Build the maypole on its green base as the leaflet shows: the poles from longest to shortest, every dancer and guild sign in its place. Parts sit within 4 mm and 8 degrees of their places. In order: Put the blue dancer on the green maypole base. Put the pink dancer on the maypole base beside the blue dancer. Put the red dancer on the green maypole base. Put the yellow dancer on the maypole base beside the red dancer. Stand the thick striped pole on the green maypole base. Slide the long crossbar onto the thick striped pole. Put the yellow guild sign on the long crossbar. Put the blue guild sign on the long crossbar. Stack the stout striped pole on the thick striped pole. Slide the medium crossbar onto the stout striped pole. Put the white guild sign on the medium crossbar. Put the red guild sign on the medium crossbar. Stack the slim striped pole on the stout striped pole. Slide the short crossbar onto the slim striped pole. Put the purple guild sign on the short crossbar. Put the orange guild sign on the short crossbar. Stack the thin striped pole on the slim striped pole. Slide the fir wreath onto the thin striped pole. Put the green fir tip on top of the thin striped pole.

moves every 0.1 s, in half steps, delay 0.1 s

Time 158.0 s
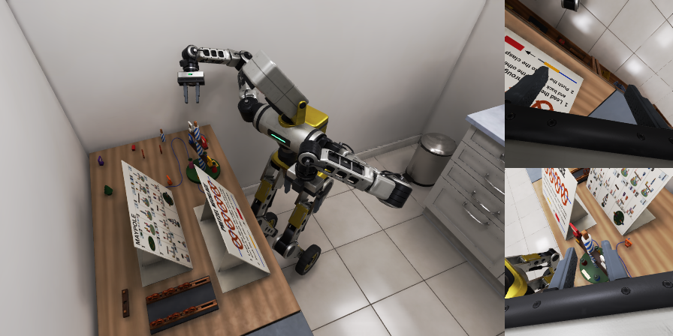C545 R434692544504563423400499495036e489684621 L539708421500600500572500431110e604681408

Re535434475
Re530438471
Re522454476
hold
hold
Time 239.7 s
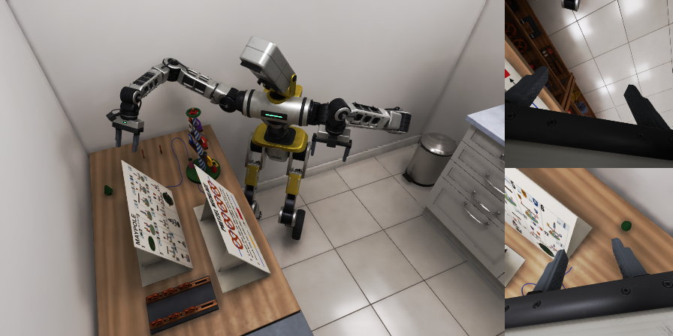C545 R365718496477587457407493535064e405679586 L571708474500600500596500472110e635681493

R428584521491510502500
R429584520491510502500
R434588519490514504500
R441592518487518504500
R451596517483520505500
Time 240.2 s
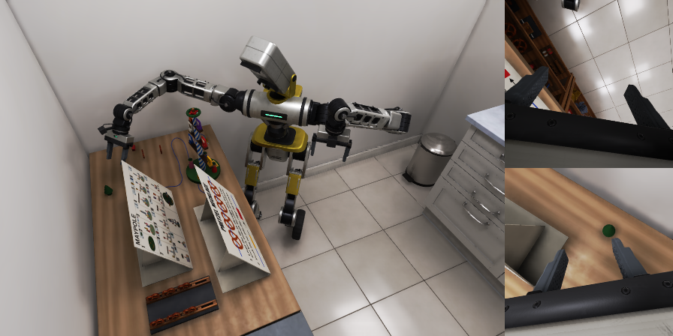C545 R347742501470583453411494546064e402693588 L571708474500600500596500472110e635681493

R461598516483524505500
R475584514483524505500
R488566511484518503500
R495534507491510502500
R499512501497504500500
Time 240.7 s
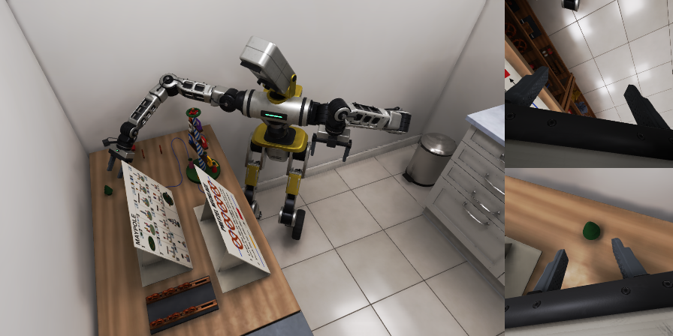C545 R339763505459575448421500562064e402696588 L571708474500600500596500472110e635681493

hold
R500500500
R499502499
R489514488
R479530476
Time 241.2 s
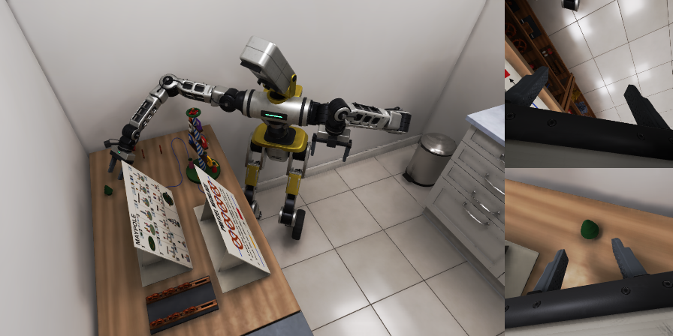C545 R339764504458574448422500562064e401699587 L571708474500600500596500472110e635681493

R472544469
R469548469
R471548467
R474546467500502503500
R480536475
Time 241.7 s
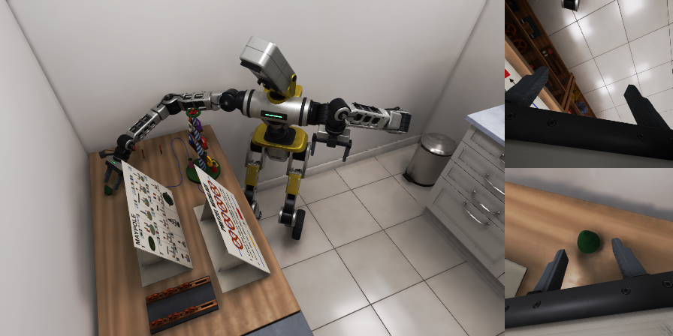C545 R331776496459575448422500562064e402724576 L571708474500600500596500472110e635681493

R487524482
R492512491500500500500
hold
hold
R500498500500500500460
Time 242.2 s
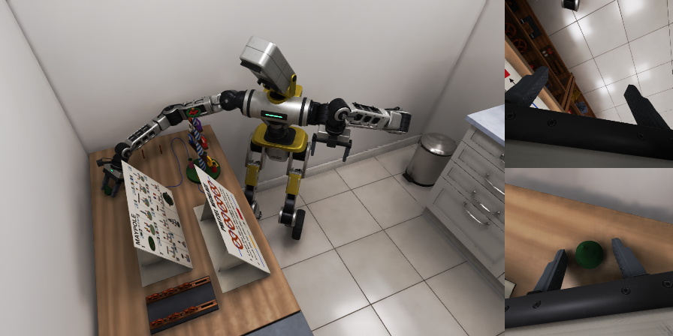C545 R329781492458574448422500562064e402728572 L571708474500600500596500472110e635681493

R500500500500500500460
R500500500500500500460
R500500500500500500490
R500500500500500500490
R500500500500500500490
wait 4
R500496500 L500496500
R500486500e500486500 L500486500e500486500
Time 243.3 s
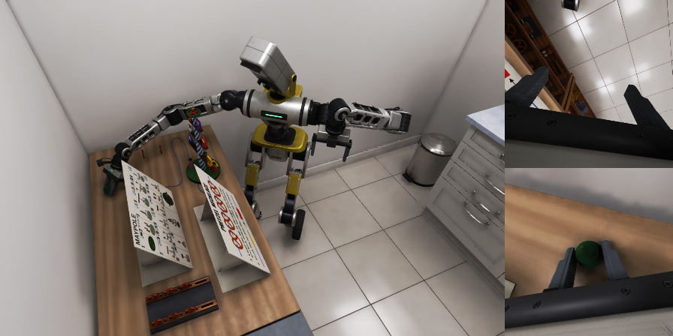C545 R329781493458574448422500562036e402728572 L571708474500600500596500472110e635681493

R500472500e500472500 L500472500e500472500
R500458500e500460500 L500460500e500460500
R500450500e500454503 L500450500e499454499
R500446500e498452504 L500446500e497452500
R500456500e500458503 L500456500e500458500
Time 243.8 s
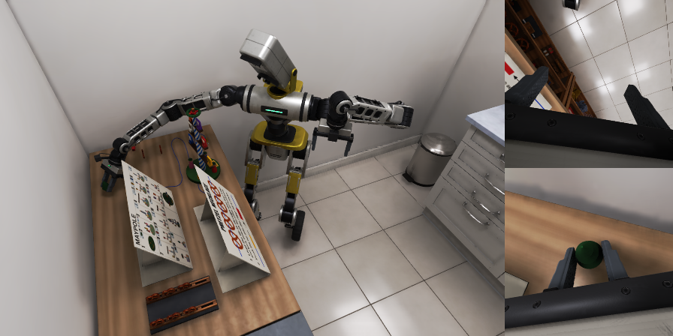C545 R329772493458574448422500562036e402720572 L571699474500600500596500472110e635673493

R500462500e500462500 L500462500e500462500
R500466500e500462500 L500466500e501464499
R500462500e500462500 L500464500e500462500
R500462500e500462500 L500462500e500462500
R500462500e500462500 L500462500e500462500
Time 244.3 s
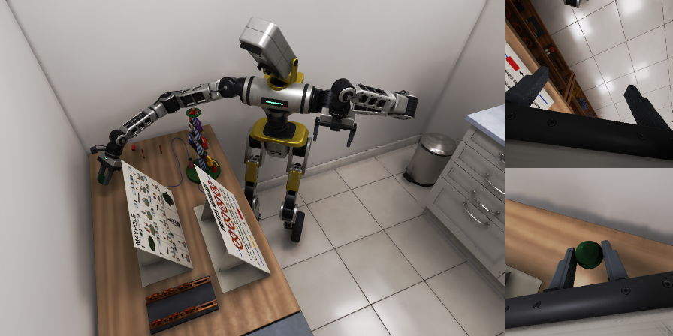C545 R329760493458574448422500562036e402707572 L571687474500600500596500472110e634660493

R500462500e500462500 L500462500e500462500
R500460500e500462500 L500462500e500462500
R500464500e500462500 L500462500e500462500
R500470500e501466499 L500468500e503464500
R500480500e503472497 L500480500e504472502
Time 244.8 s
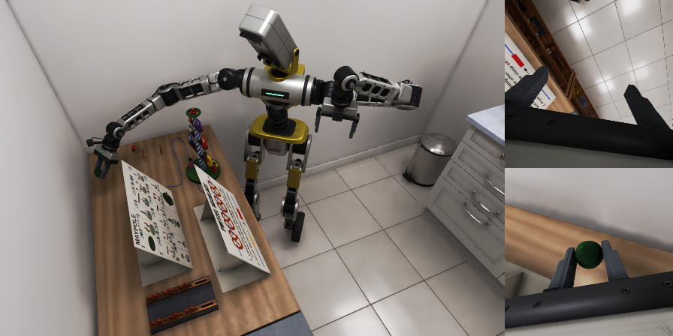C545 R329750493458574448422500562036e402697572 L571677474500600500596500472110e634650493

hold
hold
hold
hold
hold
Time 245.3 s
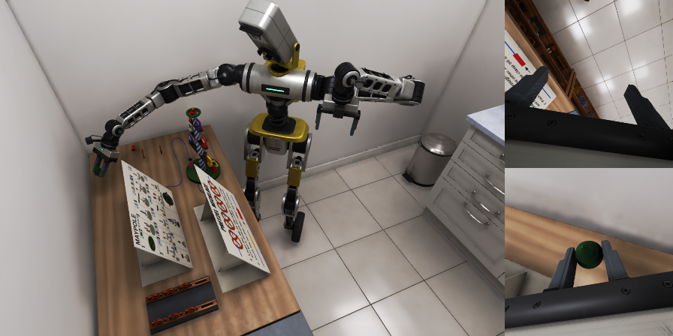C545 R329748493458574448422500562036e402695572 L571676474500600500596500472110e635648493

R519476507502498493500
R545454514502494485500
R564436521504492475500
R575426524505490469500
R582420526506488468500
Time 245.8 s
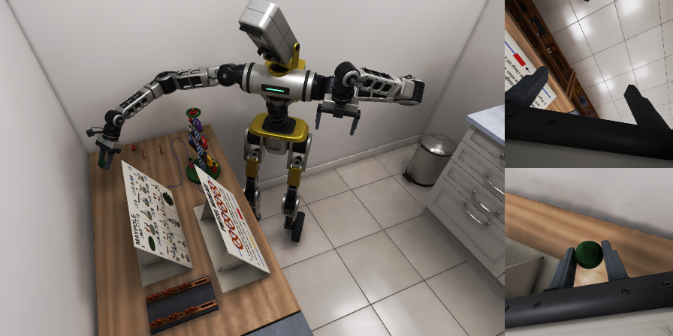C545 R339738496470580448420509560036e401687579 L571676474500600500596500472110e635648493

R585418526506488468500
R584416522506488465500
R581414519506488465500
R580410514506488465500
R574410511505488466500
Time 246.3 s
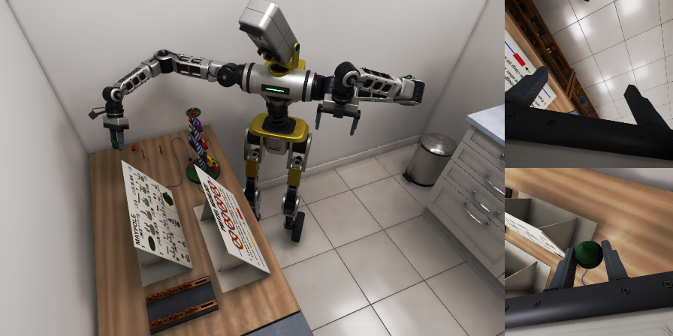C545 R360716502500587451420529552036e401666587 L571676474500600500596500472110e635648493

R559424503504490472500
R543442500504492478500e492552483
R534456502504494480500e489592464
R531454502502496482500e491580454
R536448498502494482500e493552444
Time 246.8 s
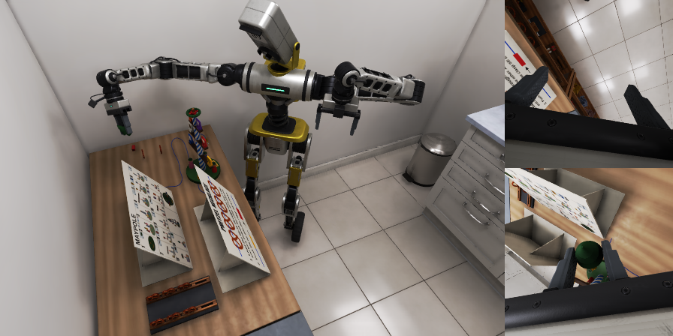C545 R374698503524586455425546548036e400677581 L571676474500600500596500472110e635648493

R542438492504492480500
R543434491504492478500
R540438491504492478500e496490447
R535444491504492480500e496466471
R530446492504494483500e496454490
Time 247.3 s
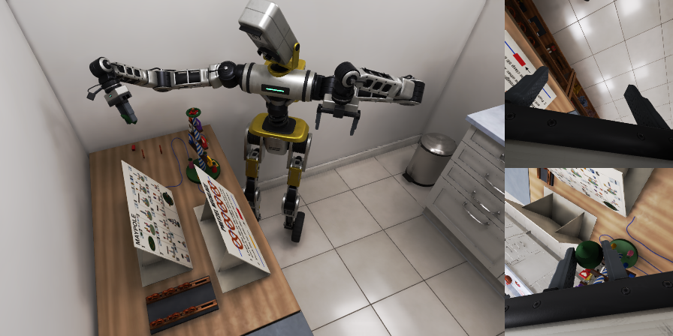C545 R384682501543582461431557545036e399678568 L571676474500600500596500472110e635648493

R530444495501494483500e499448496 Le501498501
R530446495501494483500e500448497 Le500500500
R529448493502496482500e503448495
R522460494502496485500e504460496
R511480498
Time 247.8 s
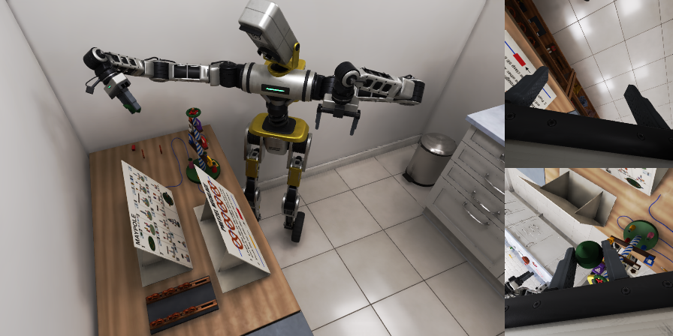C545 R392668499557575465439566543036e399665566 L571676474500600500596500472110e635648493

hold
R500500500
hold
B500500505
B500500519
R501500499 B500500536
